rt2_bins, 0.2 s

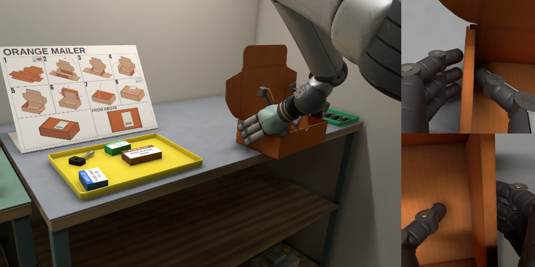R 632 -165 26, 30 -5 -95, 23 -96 12, 51, tips 0 -35 145, 23 34 146, 0 34 146, -23 33 146. L 611 64 43, 75 19 -63, 25 -97 0, 13, tips 0 17 145, 23 -15 146, 0 -14 146, -23 -15 146. Base. Camera -157 633 367, 83 -44 -33, -45 -89 5

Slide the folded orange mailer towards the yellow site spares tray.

0 128 128 128 128 128 128 134 128 128 128 128 128 128 128 128 128 128 128 128 128 128 126 128 128 128 244 128 125 128 128 130 128 128 130 128 128 131 128 128 128 128
